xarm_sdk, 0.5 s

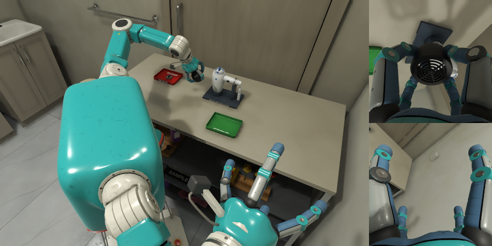R 264 -390 469, 83 55 -7, 56 -82 13, 126, tips 0 -73 123, 72 0 123, 0 72 123, -72 0 123. L 439 404 168, 48 16 -86, -36 93 -3, 51, tips 0 34 122, 32 0 123, 0 -31 123, -33 0 123. Base. Camera 75 -544 796, 21 70 -69, 95 -30 -1
right.set_servo_cartesian([264.4, -390.1, 468.6, 117.8, -81.4, 96.1])
right.set_gripper_position(850)
right.move_thumb(0.0, -72.5, 123.2)
right.move_index(72.4, 0.0, 123.3)
right.move_middle(0.0, 72.4, 123.3)
right.move_ring(-72.4, 0.0, 123.3)
left.set_servo_cartesian([439.5, 404.3, 168.3, -178.3, 30.6, -158.0])
left.set_gripper_position(344)
left.move_thumb(0.0, 33.7, 122.1)
left.move_index(31.8, 0.0, 122.7)
left.move_middle(0.0, -30.8, 122.8)
left.move_ring(-32.6, 0.0, 123.0)
base.move(0.0, 0.0, 0.0)

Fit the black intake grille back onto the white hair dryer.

right.set_servo_cartesian([265.2, -390.1, 468.5, 117.9, -81.4, 96.0])
left.set_servo_cartesian([519.7, 415.4, 223.4, -176.4, 8.6, -138.3])
left.set_gripper_position(246)
left.move_thumb(0.0, 11.1, 112.6)
left.move_index(-5.2, -1.0, 102.7)
left.move_middle(0.0, 6.5, 102.2)
left.move_ring(5.4, -1.0, 103.0)
